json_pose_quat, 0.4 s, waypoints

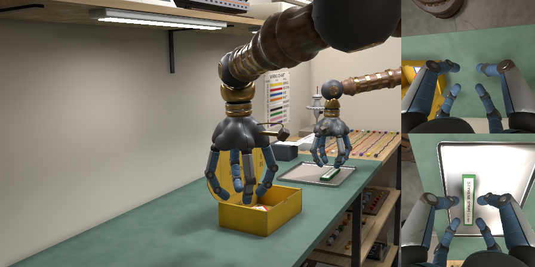R 649 -472 60, 0 0 -100, 70 -71 0, 65, tips 0 -42 179, 43 0 179, 0 42 178, -42 0 178. L 639 329 168, 0 -5 -100, -64 77 -4, 60, tips 0 40 179, 40 0 179, 0 -40 179, -40 0 179. Base. Camera 203 1202 472, 52 -84 -17, -85 -53 -3
{"right": {"position": [0.649, -0.472, 0.060], "rotation": [0.001, -0.925, -0.380, 0.000], "gripper": 0.065, "thumb": [0.000, -0.042, 0.179], "index": [0.043, 0.000, 0.179], "middle": [0.000, 0.042, 0.178], "ring": [-0.042, 0.000, 0.178]}, "left": {"position": [0.639, 0.329, 0.168], "rotation": [0.010, 0.341, -0.940, 0.024], "gripper": 0.060, "thumb": [0.000, 0.040, 0.179], "index": [0.040, 0.000, 0.179], "middle": [0.000, -0.040, 0.179], "ring": [-0.040, 0.000, 0.179]}, "base": [0.000, 0.000, 0.000]}

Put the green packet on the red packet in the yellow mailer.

{"right": {"position": [0.649, -0.473, 0.023], "rotation": [0.000, -0.925, -0.380, 0.000], "index": [0.043, 0.000, 0.178], "middle": [0.000, 0.042, 0.179], "ring": [-0.043, 0.000, 0.178]}, "left": {"rotation": [0.011, 0.341, -0.940, 0.024], "middle": [0.001, -0.040, 0.179]}}
